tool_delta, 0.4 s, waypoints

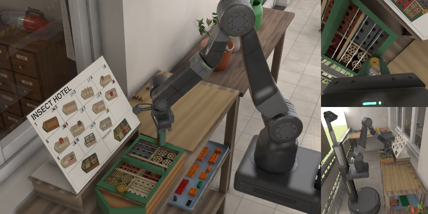R -1 1051 1279, 0 100 0, -27 0 96, 27. Base. Camera 1995, 0 58 82, 100 0 0

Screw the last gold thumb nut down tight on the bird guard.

R501499502500501496515 B500500500
